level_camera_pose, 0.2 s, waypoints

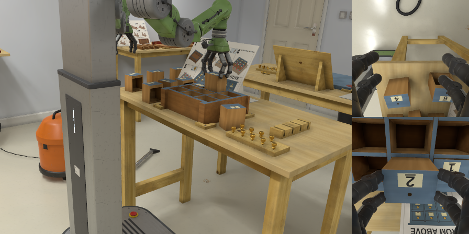R 181 277 1400, 0 100 0, -66 0 75, 69, tips 18 -42 146, 18 43 146, -18 41 146, -18 -44 146. L -271 258 1831, 0 100 -1, 80 0 59, 87, tips 18 52 146, 18 -52 147, -18 -52 147, -18 52 147. Base. Camera 435, 1 32 95, 100 -4 0
R545569600500600500434500575069t500500500i500500500m500500500r500500500 L432565708500600499580500559087t500500500i500500500m500500500r500500500 B500500500

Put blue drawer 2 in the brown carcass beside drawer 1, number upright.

R545575600500600500434500575055t500529494i500459489m500458487r500542489 Li500501499m500501499r500499499
